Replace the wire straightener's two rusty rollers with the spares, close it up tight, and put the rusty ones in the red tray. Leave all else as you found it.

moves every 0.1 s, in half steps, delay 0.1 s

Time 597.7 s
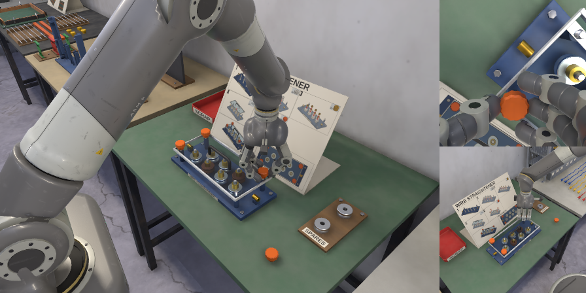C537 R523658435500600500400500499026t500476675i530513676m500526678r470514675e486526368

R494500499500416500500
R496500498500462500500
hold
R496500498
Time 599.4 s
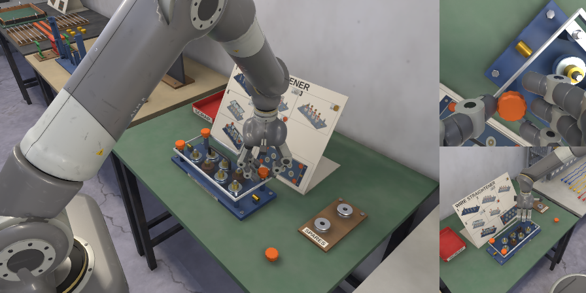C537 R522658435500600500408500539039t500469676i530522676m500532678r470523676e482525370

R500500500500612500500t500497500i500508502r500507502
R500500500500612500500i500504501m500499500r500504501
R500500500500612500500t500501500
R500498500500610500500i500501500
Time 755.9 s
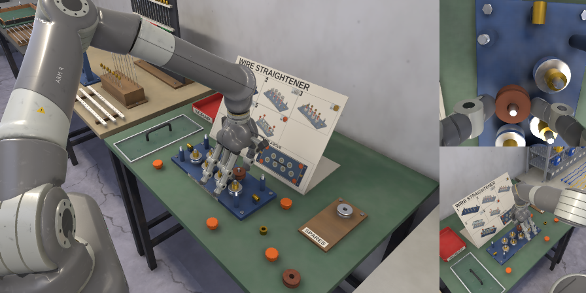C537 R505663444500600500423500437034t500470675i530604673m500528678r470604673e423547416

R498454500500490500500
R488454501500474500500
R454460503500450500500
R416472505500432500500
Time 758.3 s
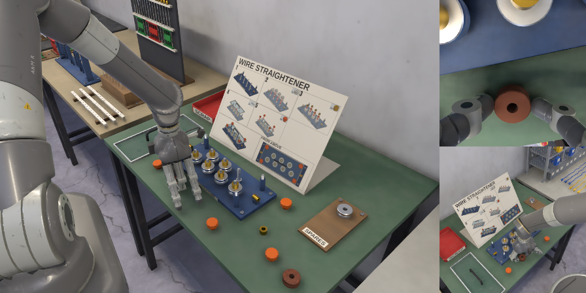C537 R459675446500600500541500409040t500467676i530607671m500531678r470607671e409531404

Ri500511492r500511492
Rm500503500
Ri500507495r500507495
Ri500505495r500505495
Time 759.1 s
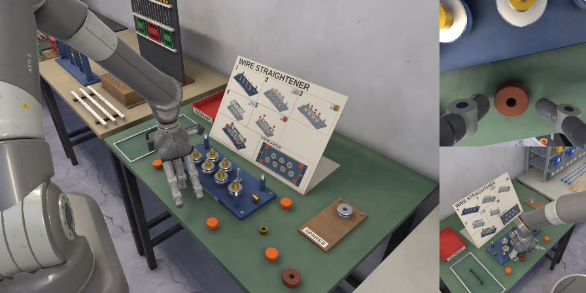C537 R459668446500600500539500408049t500463676i530621660m500535678r470622660e408527401

R535426490500524500500i500505496r500504496
R568432481500532500500i500505496r500502498
R598452472500536502500r500502498
R615478466498534502500r500503497
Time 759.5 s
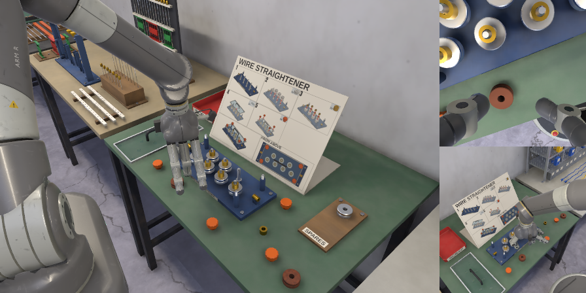C537 R472654442500600501517501401049t500463676i530624657m500535678r470622659e411522396

R621496464498530500500e555522531
R619502464500528500500
R619500464500530500500
R619500464500530498500
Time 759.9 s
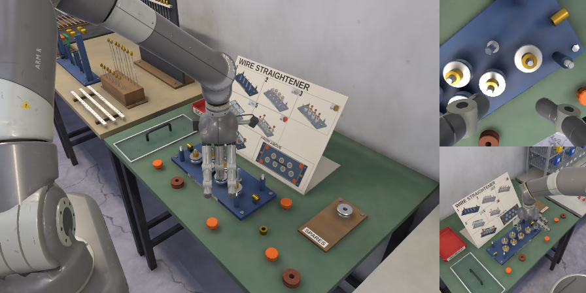C537 R499654434499600500494500400049t500463676i530623658m500535678r470622659e425527402

R619502464500530498500
R619502464502528500500
R621500464502528500500
R619500464500530498500
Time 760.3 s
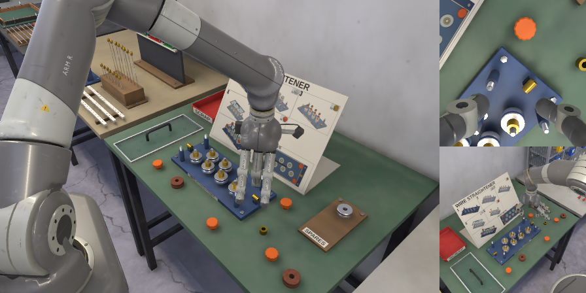C537 R525654426499600500472500404049t500463676i530623658m500535678r470622659e443535406

R617502464500530498500
R619502464500530498500
R621502462502528498500
R619502464502526498500
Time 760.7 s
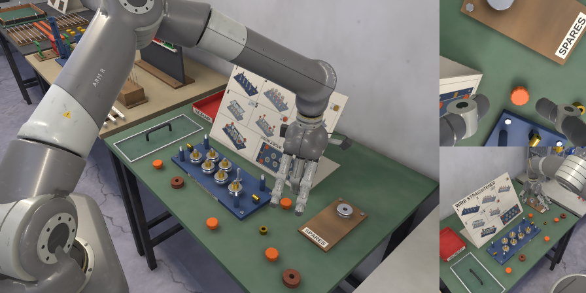C537 R552654418499600500451499413049t500463676i530623658m500535678r470622659e462545407

R613514466502528498500
R603532469502532498500
R576546476502530498500
R537550488502520498500
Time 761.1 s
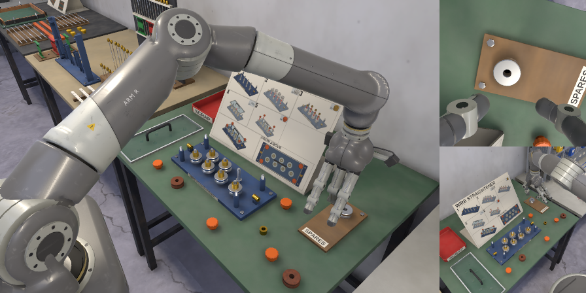C537 R574661411499600500432499426049t500463676i530623658m500535678r470622659e481560403

R510542499502510498500
R500526502
R500512500
R498504500
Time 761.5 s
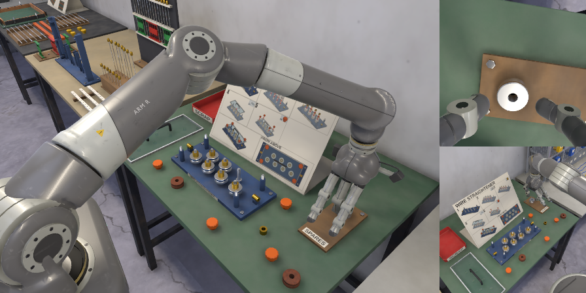C537 R575667411500600500429500430049t500463676i530623658m500535678r470622659e483564403

hold
hold
hold
R500512500
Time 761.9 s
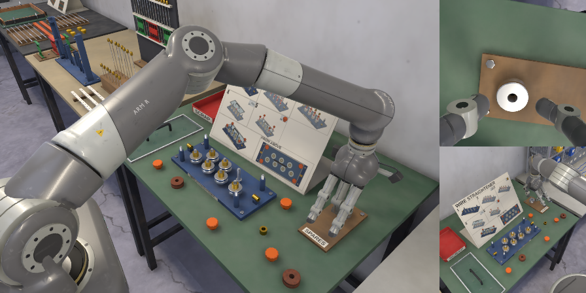C537 R575667411500600500429500429049t500463676i530623658m500535678r470622659e482564403

R500524502
R500528502
R500522500
hold
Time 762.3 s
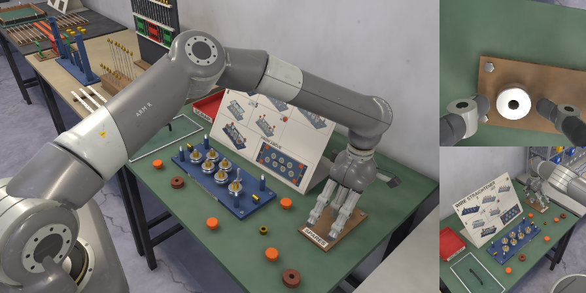C537 R575672411500600500429500429049t500463676i530623658m500535678r470622659e483567404

R500504500
hold
hold
Rt500504500m500496500r500502498
Rm500495500
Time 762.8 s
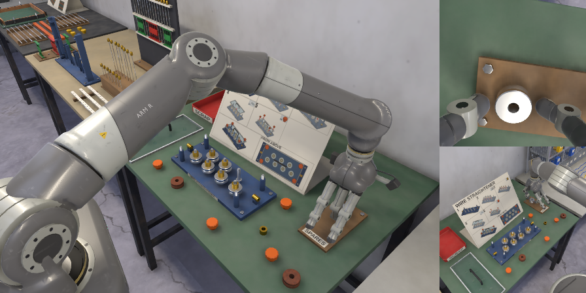C537 R575673411500600500429500429048t500463676i530623658m500535678r470622659e484567404

Rt500505500m500495500
Rt500504500m500495500
Rt500504500m500495500
Rt500504500m500499500
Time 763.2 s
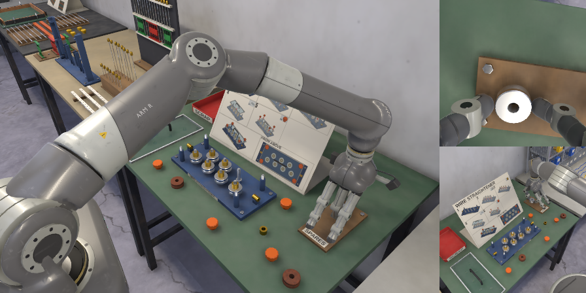C537 R575673411500600500429500429037t500468676i530623658m500529678r470621660e483567404

Rt500502500i500501499m500496499
Rt500506499i500498501m500489497r500500499
Rt500510497i500494505m500482494r500496503
Rt500511497i500492507m500481494r500493505
R498496500t500513496i500493505m500481494r500494505
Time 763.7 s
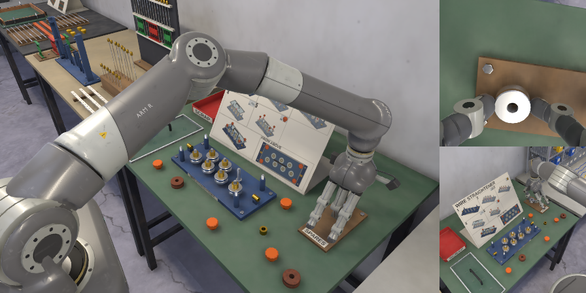C537 R575673411500600501429500429034t500470676i530617664m500527678r470616665e483567404

R494476503i500494504r500496503
R487454507500502500500i500495503r500498501
R458442520i500493505e452460519
R425442534498504500500i500492505
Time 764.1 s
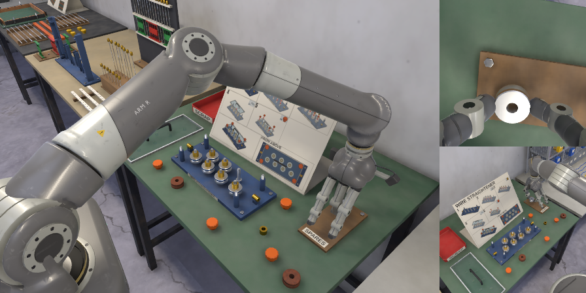C537 R573667413500600501428501430033t500470675i530610669m500527678r470609670e478561406

R404454546498504500500i500494503r500496503
R396466549i500499500r500494503
R396474549498504502500i500499500r500495503
R396474549i500495502r500499500
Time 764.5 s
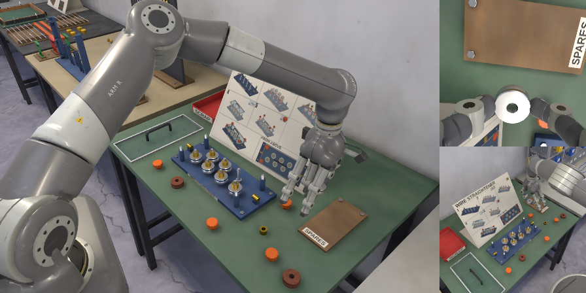C537 R552658422501600501427501432033t500470675i530603672m500527678r470604673e458550412

R392476549500504502500r500497501
R394474549500504502500i500494503
R394476549498504502500i500495502r500496502
R395480551r500495502
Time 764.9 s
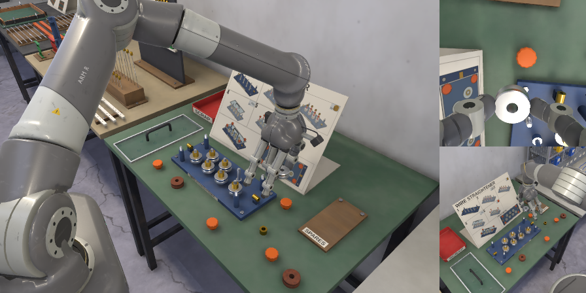C537 R529652433501600501425501434033t500470675i530597675m500527678r470600674e437543413

R398492549498504500500
R408504544
R439522528500504502500r500498501
R471534513
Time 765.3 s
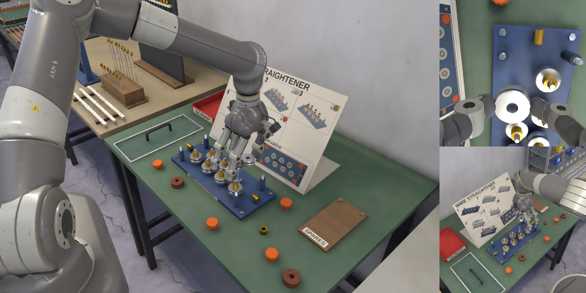C537 R507652443501600500423501436033t500470675i530594676m500527678r470596676e421542413

R492528503
R498516500
hold
hold
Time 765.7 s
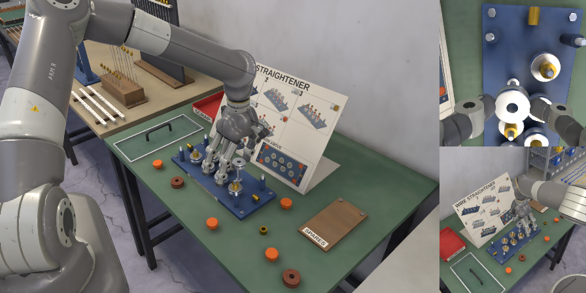C537 R505657444500600500422500437033t500470675i530594676m500527678r470595676e421544415

hold
R500504500
R500510500
R500512500
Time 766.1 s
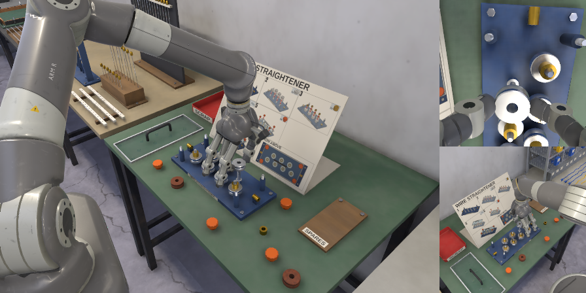C537 R505658444500600500422500437033t500470675i530594676m500527678r470595676e422545415

R500514500
R500520498
R502528498
R502530500
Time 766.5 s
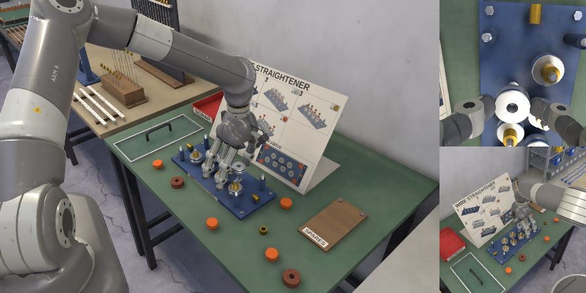C537 R505662444500600500422500437033t500470675i530594676m500527678r470595676e423547416

R500528500
R500524500
R500518500
R500508500
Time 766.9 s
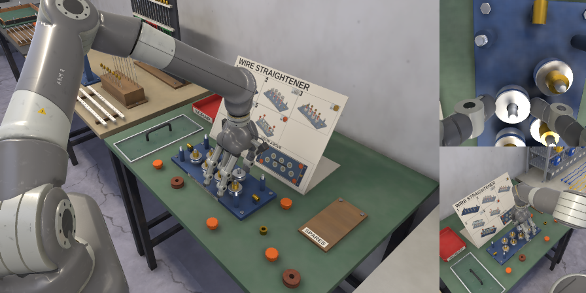C537 R505668444500600500422500437033t500470675i530594676m500527678r470595676e424551418

hold
hold
R500500500t500506498m500490497
Rt500501500m500499500
Rt500498500m500501500
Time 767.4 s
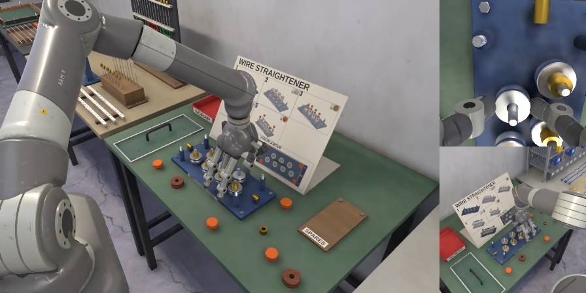C537 R505669444500600500422500437034t500470675i530594676m500527678r470595676e424551418

Rt500497500m500503500
Rt500496500m500503500
hold
Ri500507497m500502500r500507497
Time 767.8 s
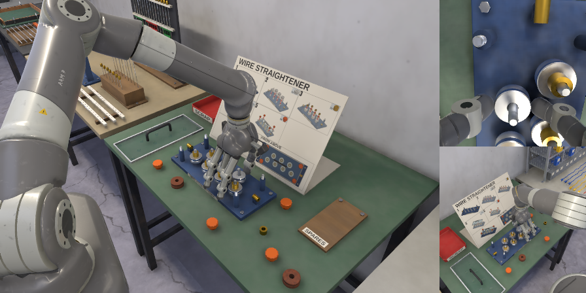C537 R505669444500600500422500437041t500466676i530594676m500531678r470595676e424551418

Ri500516491m500502500r500517491
R500488498i500517491r500519489
R500468498i500516490r500516489
R500450500i500514490r500513490e487480489
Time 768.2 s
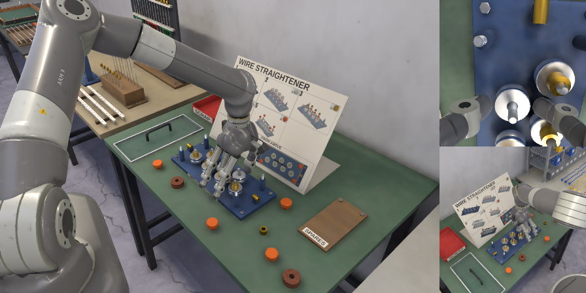C537 R505666444500600501422500437044t500466676i530611667m500533678r470613666e423549417

R500444500i500512491r500511491e487476487
R506448481i500509493
R517452446i500505496
R527470413
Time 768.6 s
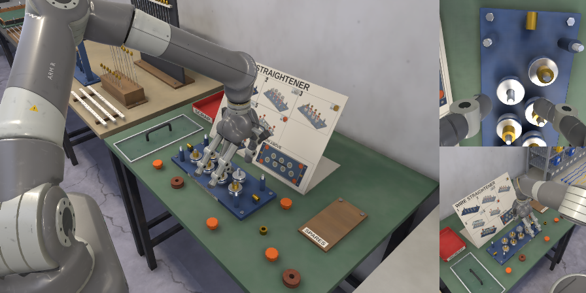C537 R507654438500600501422501437044t500465676i530623658m500533678r470624658e422541413

R533494392i500501499r500501499
R536512384
R536520384
R533530392
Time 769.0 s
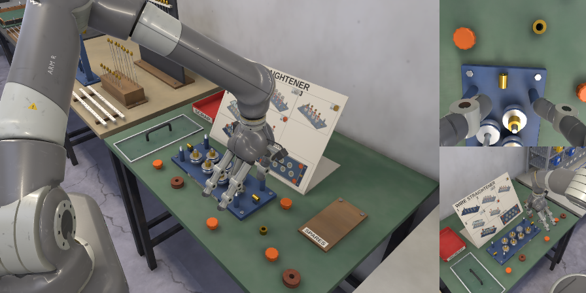C537 R515655414500600501422501437044t500465676i530624657m500533678r470624657e431535408

R528546403
R521556430
R510554465
R503540490
